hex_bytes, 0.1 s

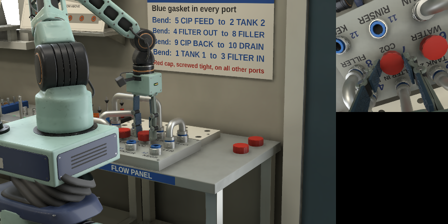R -80 460 1649, 0 100 0, -77 0 64, 48. Base. Camera 527, -1 24 97, 100 2 0

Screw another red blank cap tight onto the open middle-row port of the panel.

8008008008008008008F4800800800
